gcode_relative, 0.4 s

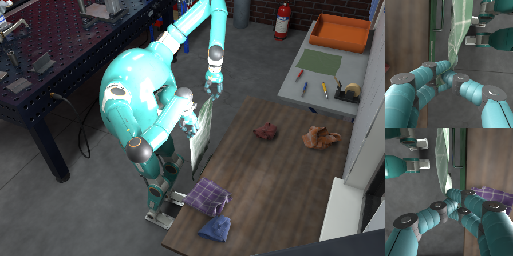R 305 -130 1013, 1 9 -100, 100 0 1, 0, tips 0 2 141, 12 5 146, -12 0 144. L 302 154 1014, 0 -15 -99, -100 0 0, 0, tips 0 0 141, 12 -5 146, -12 -1 144. Base. Camera 805 -1054 2078, -33 63 -70, 90 42 -4

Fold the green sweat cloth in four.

T1 G91 G1 X2.7 Y0.6 Z-51.4 A-0.4 B0.0 C0.0 S0.0
T2 G91 G1 X2.4 Y-0.5 Z-52.0 A0.5 B0.1 C0.0 S0.0
